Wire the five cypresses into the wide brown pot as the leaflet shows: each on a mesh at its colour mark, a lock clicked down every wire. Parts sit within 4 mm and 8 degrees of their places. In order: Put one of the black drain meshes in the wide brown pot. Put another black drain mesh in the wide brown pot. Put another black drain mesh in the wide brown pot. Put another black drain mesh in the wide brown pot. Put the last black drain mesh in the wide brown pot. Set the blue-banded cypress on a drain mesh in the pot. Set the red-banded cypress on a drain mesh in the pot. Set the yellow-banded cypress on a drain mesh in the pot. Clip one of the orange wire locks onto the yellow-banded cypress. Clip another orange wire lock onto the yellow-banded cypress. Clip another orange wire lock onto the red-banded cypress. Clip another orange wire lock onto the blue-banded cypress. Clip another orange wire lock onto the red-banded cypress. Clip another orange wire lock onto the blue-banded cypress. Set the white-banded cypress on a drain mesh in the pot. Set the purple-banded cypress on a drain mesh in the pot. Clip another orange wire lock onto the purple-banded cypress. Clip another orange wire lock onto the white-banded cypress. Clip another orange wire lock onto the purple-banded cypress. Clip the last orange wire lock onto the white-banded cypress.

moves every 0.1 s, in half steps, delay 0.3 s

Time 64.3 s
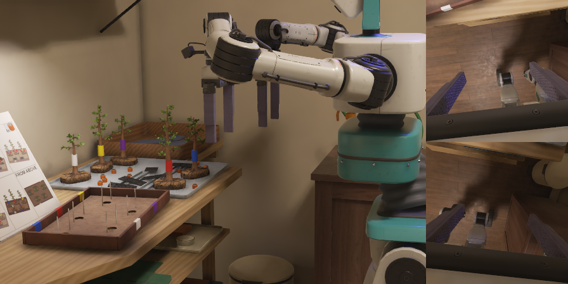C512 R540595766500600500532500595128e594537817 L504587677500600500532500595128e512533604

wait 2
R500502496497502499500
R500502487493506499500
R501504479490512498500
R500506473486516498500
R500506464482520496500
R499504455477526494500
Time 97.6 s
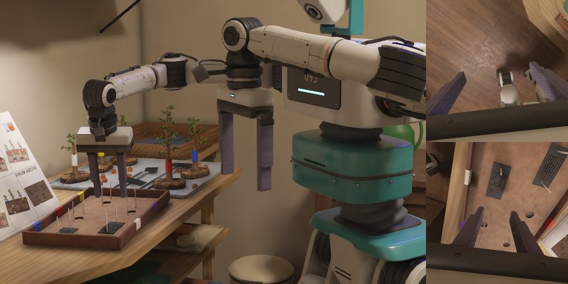C512 R436621674501597524400499505052e473551720 L515587570500600500454500589128e573533524

R492494598497466499500
R493496600497466499500
R495496599497464499500
R495496599500464500500
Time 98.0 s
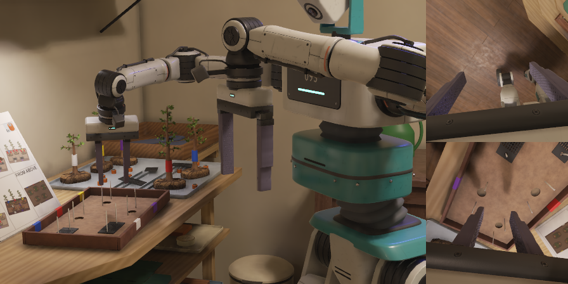C512 R435619697494597522403499478052e481549740 L515587570500600500454500589128e573533524

R493496600500464500500
R493498600497464499500
R495498599497464499500
R494496598499464498500
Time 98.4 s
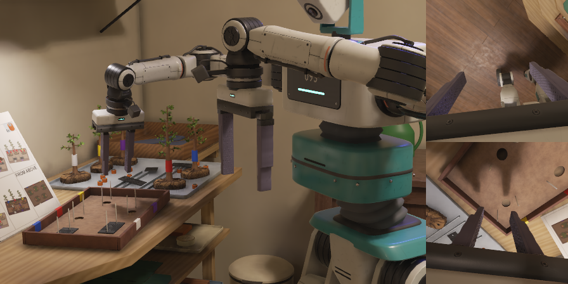C512 R433618719489598518412499452052e494550757 L515587570500600500454500589128e573533524

R494496598499464498500
R495498599499464498500
R495498599499464498500
R495500599499464498500
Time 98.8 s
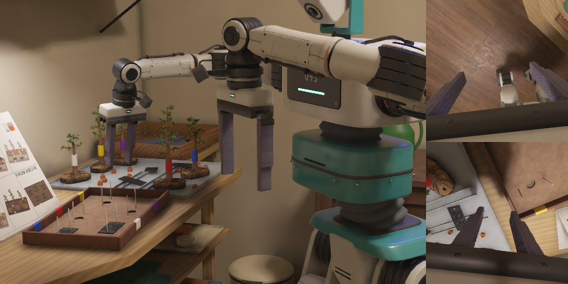C512 R432617741486598512429499430052e507551767 L515587570500600500454500589128e573533524

R495506599500468500500
R496522588500476500500
R498540571500486500500
R499544541500494500500
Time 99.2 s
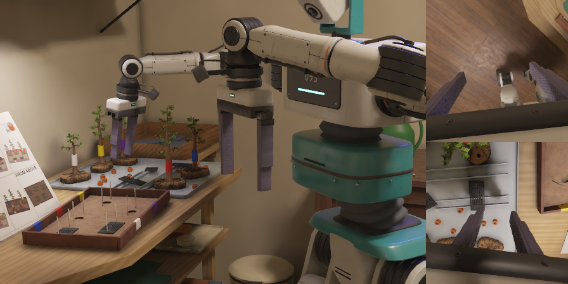C512 R431617764485599507450498414052e515551771 L515587570500600500454500589128e573533524

R498538514
R498522501
hold
hold
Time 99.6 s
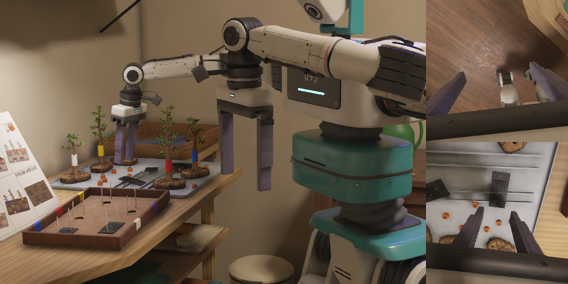C512 R430625776484599504458497409052e516551772 L515587570500600500454500589128e573533524

hold
R502508499
R502516499502498499500
R504530498
R503540496
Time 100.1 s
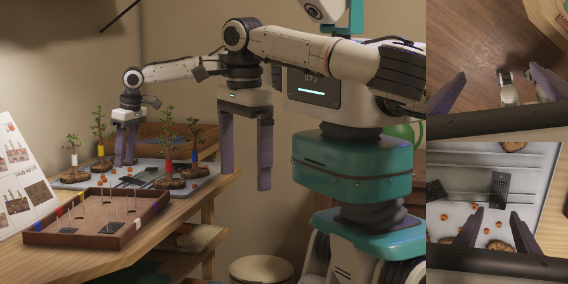C512 R430627776484599505458498409052e516551772 L515587570500600500454500589128e573533524

R501540497
R500534500
R500522500
R500512500
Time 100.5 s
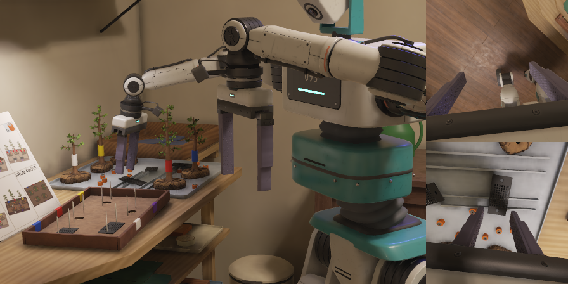C512 R431633776484599506459499409052e515551771 L515587570500600500454500589128e573533524

hold
hold
R500500500500500500482
hold
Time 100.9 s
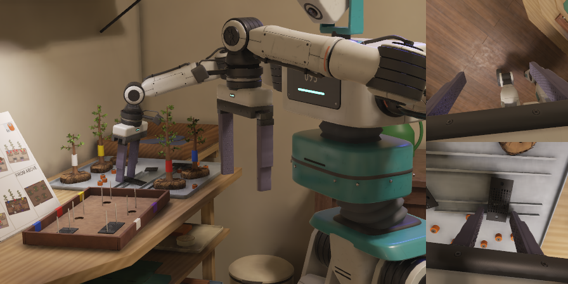C512 R431639776484599506459499409052e514551771 L515587570500600500454500589128e573533524

hold
hold
hold
hold
hold
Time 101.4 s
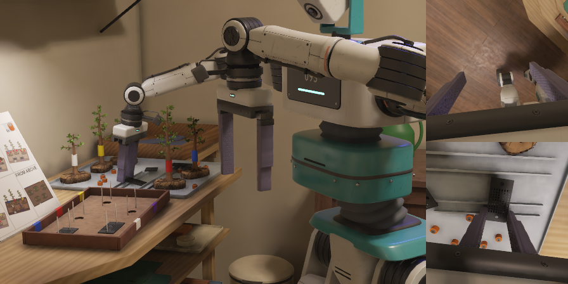C512 R431639776484599506459499409040e513551771 L515587570500600500454500589128e573533524

hold
R498474496
R494450492500502500500
R476444476499510498500
R456448458499522498500
R447462446498530496500
R451478444498532496500
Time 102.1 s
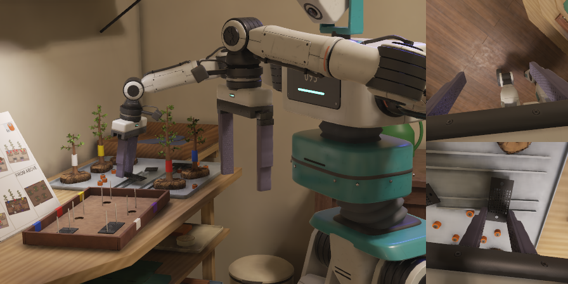C512 R430633775484599506458499409040e514551771 L515587570500600500454500589128e573533524

R454486442498534496500
R455490440498534496500
R458490436498534496500
R463490433499534498500
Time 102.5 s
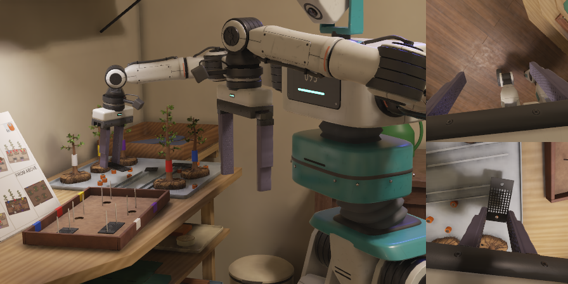C512 R420625764488599507441498420040e503552764 L515587570500600500454500589128e573533524

R470490432497534499500
R475490430496534497500e459494451
R480490427496534497500e464490453
R486490424496534497500
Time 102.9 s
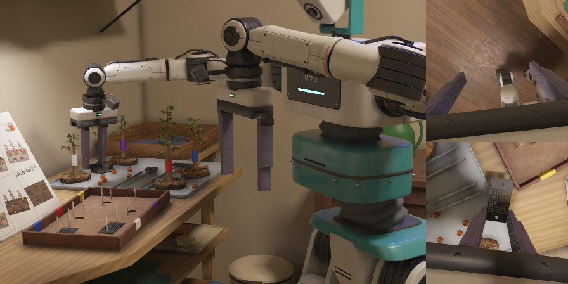C512 R411622750493599508421499438040e491552753 L515587570500600500454500589128e573533524

R492492423496534497500
R495490424495534498500
R501490423496534500500
R507490422495534498500
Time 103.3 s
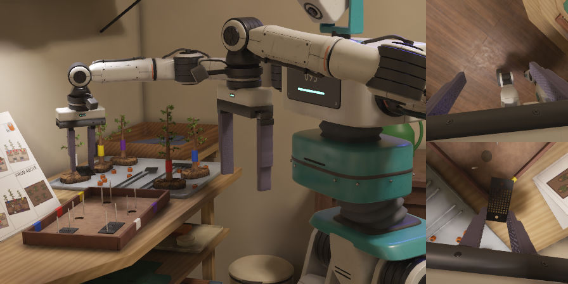C512 R406620734496600507408499461040e483551742 L515587570500600500454500589128e573533524

R512492424495534498500
R517492424495536498500
R521494424496536500500
R524498425496532500500e494494489 Le500502500
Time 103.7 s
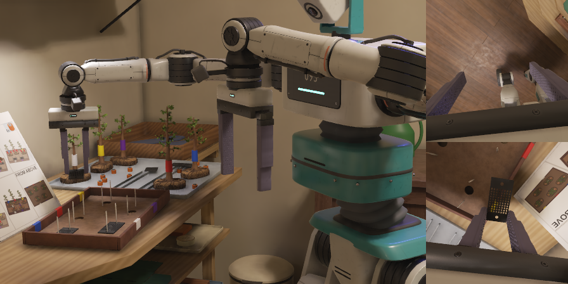C512 R406618717499600504401499487040e479551736 L515587570500600500454500589128e573533524

R527514425497526499500
R526526433497518499500
R517534460
R506534486
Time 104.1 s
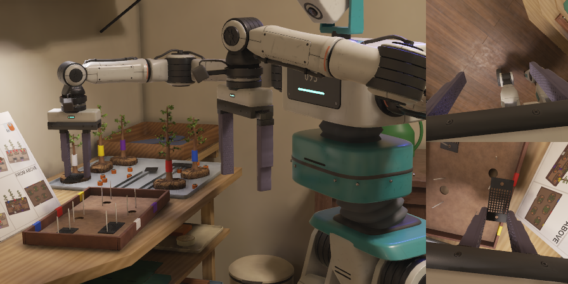C512 R411617700499600501401499513040e478551733 L515587570500600500454500589128e573533524

R501522497
hold
hold
hold
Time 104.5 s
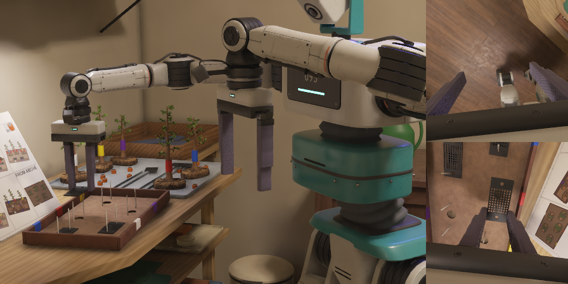C512 R415624690500600500402500521040e477553732 L515587570500600500454500589128e573533524

hold
hold
R501500502
hold
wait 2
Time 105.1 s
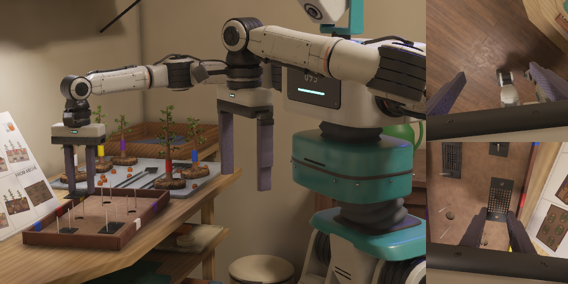C512 R415624690500600500402500521040e477554732 L515587570500600500454500589128e573533524

R500504500
R500508500
R500516500502500499500
R499524498
R497534499
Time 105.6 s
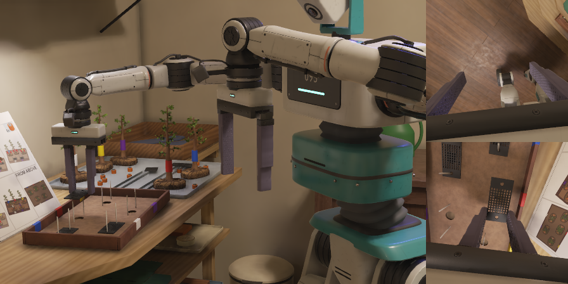C512 R415625690500600500402500521040e477554732 L515587570500600500454500589128e573533524

R498542501
R500544500
R500540500
R500526500
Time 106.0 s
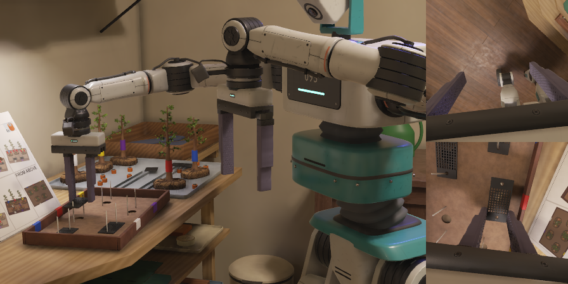C512 R415631690501600501402500521040e477556730 L515587570500600500454500589128e573533524

R500514500
R500506500
hold
hold
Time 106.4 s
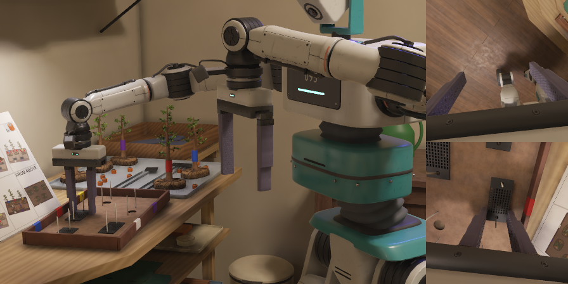C512 R415639690500600501402500521040e477559730 L515587570500600500454500589128e573533524

R500500500500500500510
R500500500500500500507
hold
hold
hold
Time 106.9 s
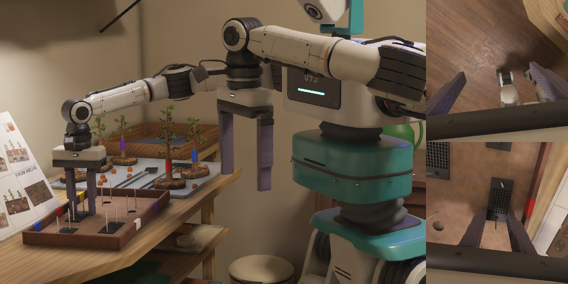C512 R415639690500600501402500521040e477560730 L515587570500600500454500589128e573533524

hold
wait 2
R500476500
R503448505500500500505e502472512
R507430523
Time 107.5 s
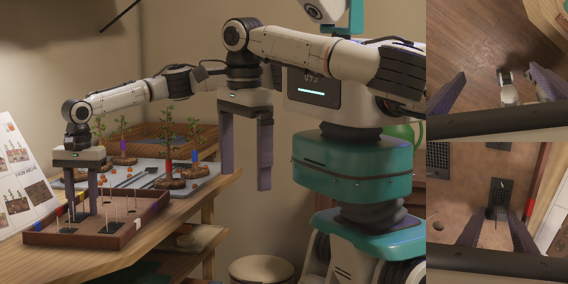C512 R415639690500600501402500521047e477560730 L515587570500600500454500589128e573533524

R512428545502498499500
R517446572502496499500
R524468589502494499500
R526484599504494498500
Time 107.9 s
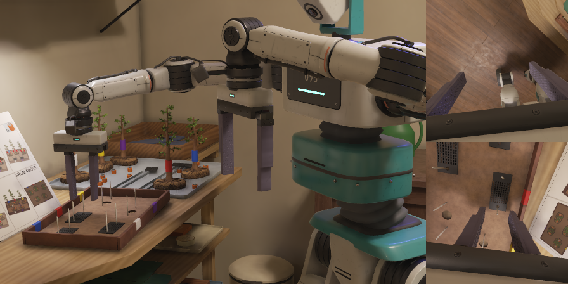C512 R416627693500600501402500521047e478555733 L515587570500600500454500589128e573534524

R526490599504494498500
R526494599504494498500
R527498601504494498500
R526498599504494500500
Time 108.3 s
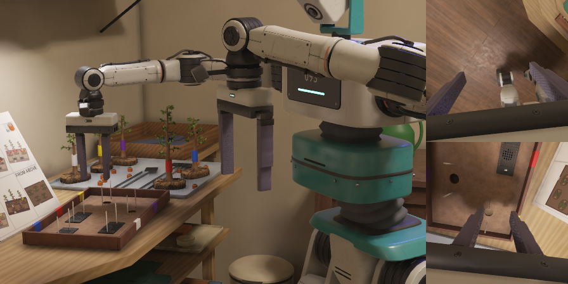C512 R421621714500600503401500516052e485552746 L515587570500600500454500589128e573534524

R526498599504494500500
R526498599505494497500
R526498599505494497500
R526498599504494500500
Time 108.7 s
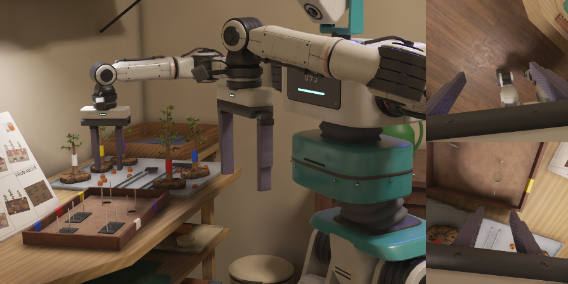C512 R427620736500600506401499512052e495552758 L515587570500600500454500589128e573534524

R527496601504494500500
R526496602504494500500
R525498600504494500500
R526498599504494500500
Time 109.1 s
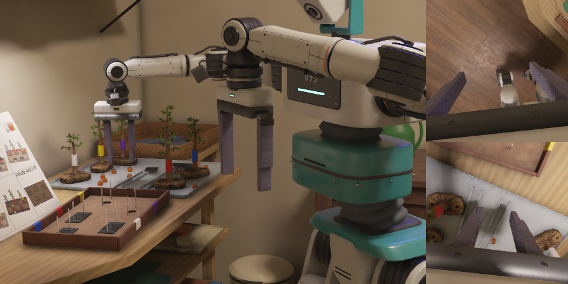C512 R433619758501600509400500507052e505551765 L515587570500600500454500589128e573534524

R526498599504494500500
R526498599504494500500
R526500599504494500500
R525502600504494500500
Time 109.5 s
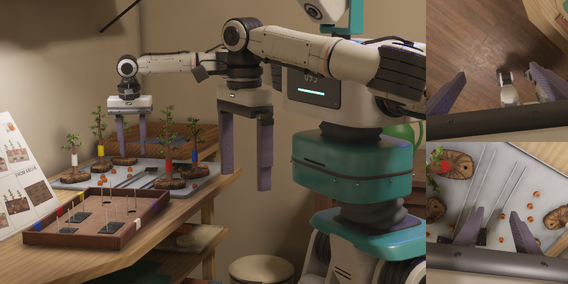C512 R438619780500599512400500502052e513550770 L515587570500600500454500589128e573534524

R525508595503496501500
R522526581503498501500
R517542563503498501500
R508542537503498501500
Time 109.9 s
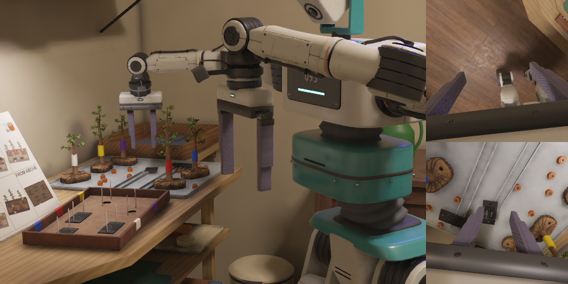C512 R444619803500599514400500497052e516550772 L515587570500600500454500589128e573534524

R502536512
R499520503
hold
hold
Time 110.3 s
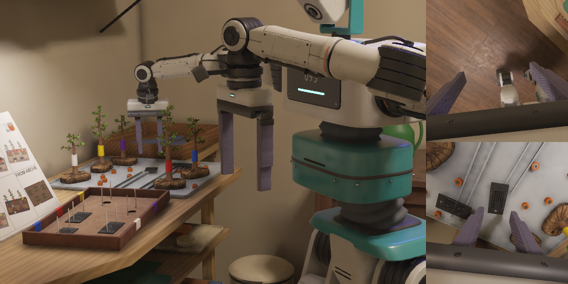C512 R447627814499599515400500496052e515550771 L515587570500600500454500589128e573534524

hold
hold
hold
R501500497
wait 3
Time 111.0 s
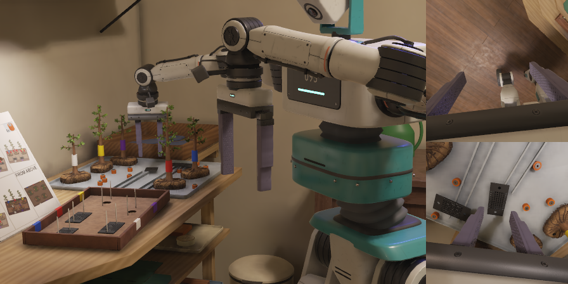C512 R447629814499599515400500496052e514551771 L515587570500600500454500589128e573534524

R500508500
R501516497
R500528496
R500538496
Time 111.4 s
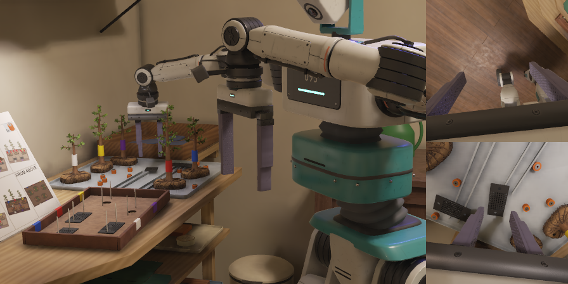C512 R447629814499599515400500496052e515551771 L515587570500600500454500589128e573534524

R501540497
R500532500
R500520500
R500512500
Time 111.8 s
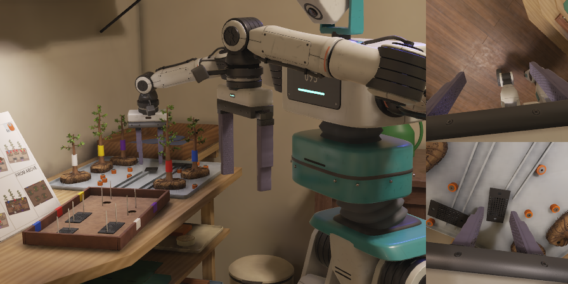C512 R448636813499599515400500496052e514551771 L515587570500600500454500589128e573534524

hold
hold
R500500500500500500483
hold
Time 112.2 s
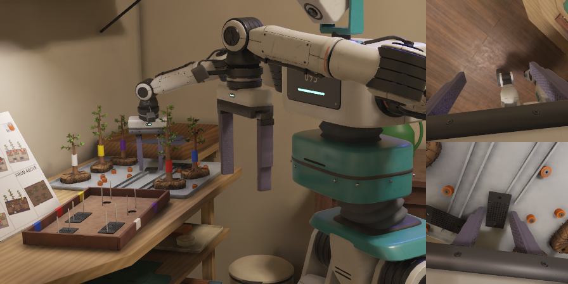C512 R448640813499599515400500496052e512552770 L515587570500600500454500589128e573534524

hold
hold
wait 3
R500500500500500500495
hold
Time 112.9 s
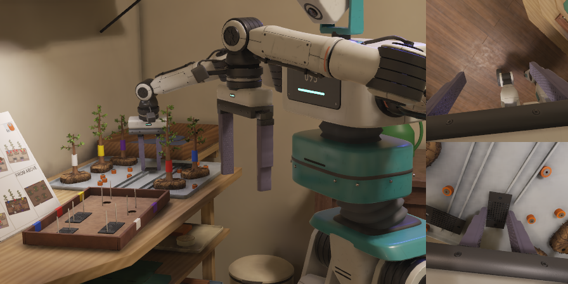C512 R448640813499599515400500496039e512552770 L515587570500600500454500589128e573534524

hold
R498474496
R494450489
R483444466500502500500
R466448439500504500500
R459460420502506499500
R457474412502506499500
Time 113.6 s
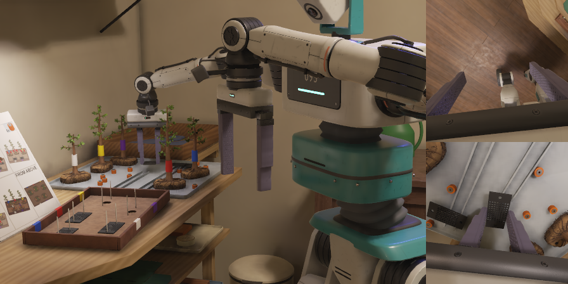C512 R447633811499599515400500496039e514551771 L515587570500600500454500589128e573533524

R458484407502506499500
R464488404502506499500
R471488400503506501500
R477488399503506501500
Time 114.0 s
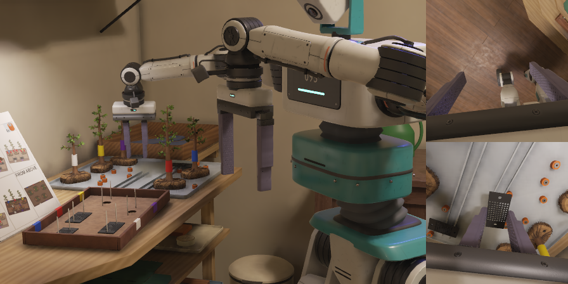C512 R437625793500599517400500500039e512551770 L515587570500600500454500589128e573533524

R484488400504508498500
R488488398502508499500
R494490397502506499500
R500488399502506499500
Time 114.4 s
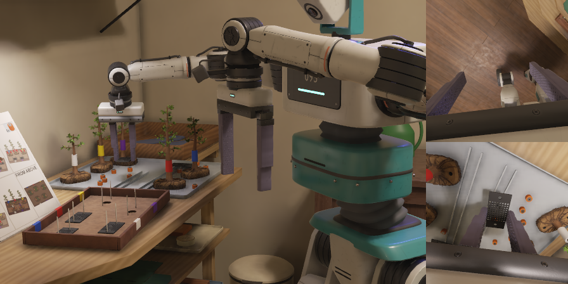C512 R431622771500598520400499505039e507552767 L515587570500600500454500589128e573533524

R506488398502506499500e470498477
R513490399502508499500e467498475
R517490399502508499500e467500472
R520490400502506499500e469502471
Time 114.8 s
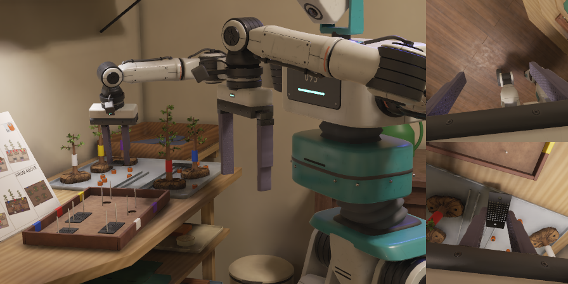C512 R430619748502598522401499511039e500553762 L515587570500600500454500589128e573533524

R526490401503506496500e466500466
R531492403503508496500
R535494403502506499500
R536500405502506499500
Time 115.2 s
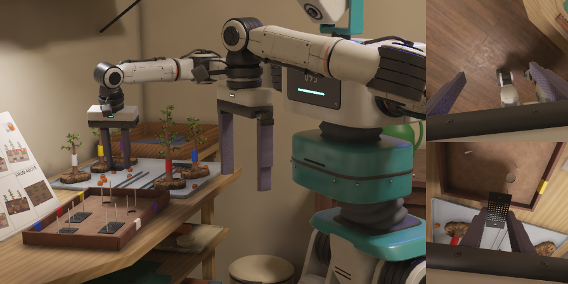C512 R435617726503597524401499516039e493553756 L515587570500600500454500589128e573534524

R536514414
R530526428
R518532457500502500500
R507534483
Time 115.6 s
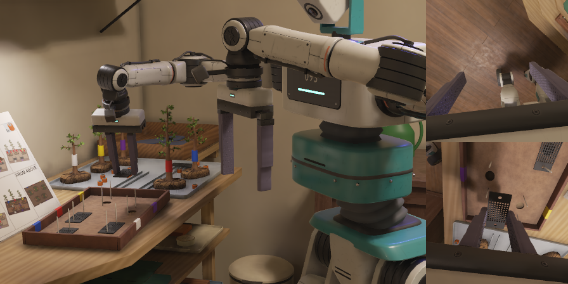C512 R442617704505596526402500521039e486554747 L515587570500600500454500589128e573533524

R501522497
hold
hold
hold
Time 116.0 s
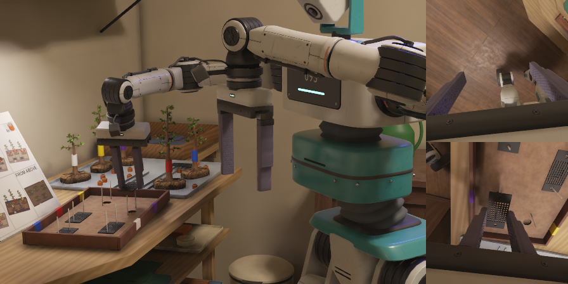C512 R446623696506596526402500521039e483556742 L515587570500600500454500589128e573533524

R500502500
R499506498
R499516498
R500526500498500501500
R500536500
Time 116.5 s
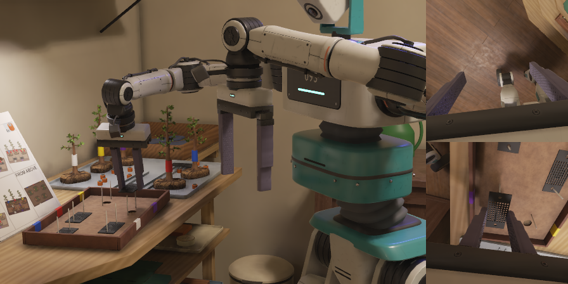C512 R446624696505596526402500521039e483557742 L515587570500600500454500589128e573533524

R500542500e498504496
R500542500
R500538500
R500528500
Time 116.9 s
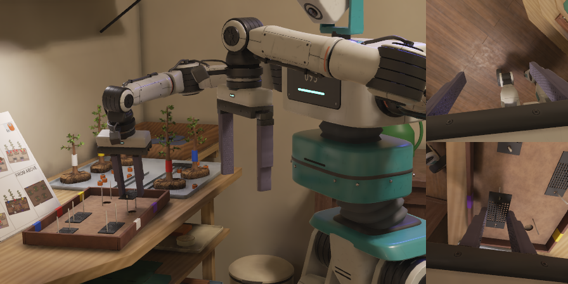C512 R446629696505597525402500522039e483559742 L515587570500600500454500589128e573533524

R500514500
R499504498
hold
R500500500
